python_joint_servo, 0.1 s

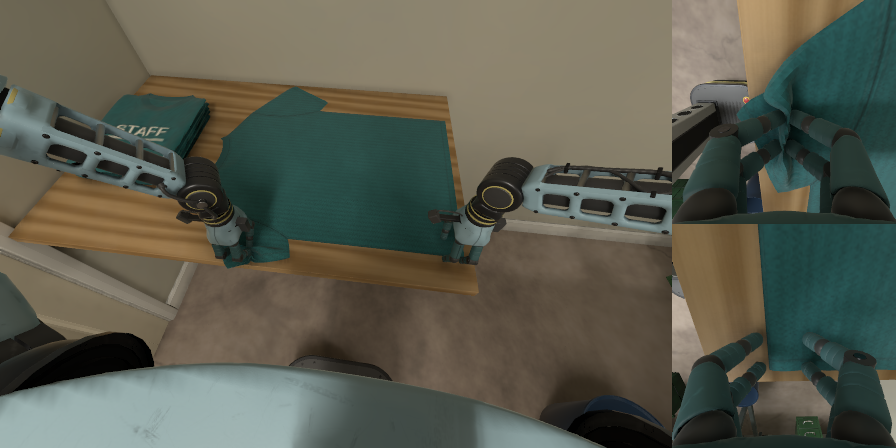R joints 101 49 -126 109 87 -61 57, 434 -220 816, 0 0 -100, 100 1 0, 40, tips 19 -29 131, 19 27 131, -19 28 131, -19 -29 131. L joints -52 136 16 124 -88 39 61, 366 268 814, 0 0 -100, 100 1 0, 0, tips 19 11 127, 19 -6 126, -19 -9 126, -19 8 127. Torso joints 678. Base. Head 8 58. Camera 120 10 1363, 52 7 -85, 14 -99 0
right.servo_j([1.754, 0.863, -2.206, 1.895, 1.523, -1.059, 0.995])
right.gripper.move(0.040)
right.move_thumb(0.019, -0.029, 0.131)
right.move_index(0.019, 0.027, 0.131)
right.move_middle(-0.019, 0.028, 0.131)
right.move_ring(-0.019, -0.029, 0.131)
left.servo_j([-0.900, 2.379, 0.275, 2.158, -1.540, 0.678, 1.071])
left.gripper.move(0.000)
left.move_thumb(0.019, 0.011, 0.127)
left.move_index(0.019, -0.006, 0.126)
left.move_middle(-0.019, -0.009, 0.126)
left.move_ring(-0.019, 0.008, 0.127)
torso.move(0.678)
base.move(0.000, 0.000, 0.000)
head.move(0.140, 1.012)

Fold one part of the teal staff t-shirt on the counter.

right.servo_j([1.748, 0.857, -2.206, 1.883, 1.530, -1.059, 0.988])
right.gripper.move(0.035)
right.move_thumb(0.019, -0.025, 0.130)
right.move_index(0.019, 0.021, 0.130)
right.move_middle(-0.019, 0.022, 0.130)
right.move_ring(-0.019, -0.022, 0.130)
left.servo_j([-0.902, 2.380, 0.277, 2.154, -1.536, 0.679, 1.068])
left.gripper.move(0.004)
left.move_thumb(0.019, 0.014, 0.129)
left.move_index(0.019, -0.010, 0.128)
left.move_middle(-0.019, -0.010, 0.128)
left.move_ring(-0.019, 0.010, 0.128)
head.move(0.142, 1.012)
